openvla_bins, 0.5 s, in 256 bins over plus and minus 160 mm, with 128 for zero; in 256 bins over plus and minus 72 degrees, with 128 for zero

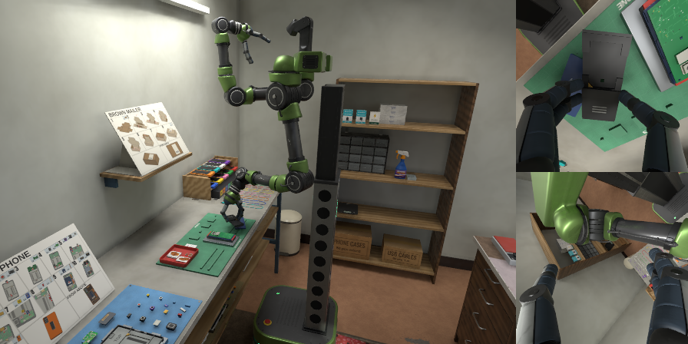R 6 -633 1698, 65 61 46, -63 77 -11, 126, tips 0 -75 146, 12 74 147, -12 74 147. L -135 244 1715, -1 95 31, -85 15 -50, 47, tips 0 31 144, 12 -33 147, -12 -33 146. Base. Camera 1694, 2 -95 -31

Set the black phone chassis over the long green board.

128 128 128 128 128 128 255 128 128 128 128 128 128 128 128 128 93 151 66 127 77 110 65 128 128 128 128 128 128 128 128 128 128 128 128
